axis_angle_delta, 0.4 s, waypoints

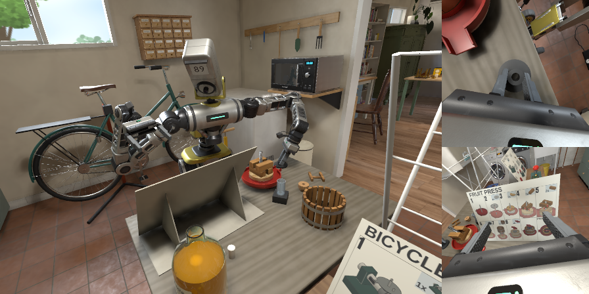R 304 -337 294, 85 34 -41, 35 -93 -3, 110. L 247 288 25, -20 -37 -91, -87 48 -1, 31. Base. Camera 1083 -423 570, -84 37 -39, 43 90 -6

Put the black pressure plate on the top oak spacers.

right position: 0.0 0.0 0.0
left position: 0.4 -0.7 3.3; rotation: 0.07 0.01 1.00 1.0; gripper: 1.0
base: 0.0 0.0 0.0
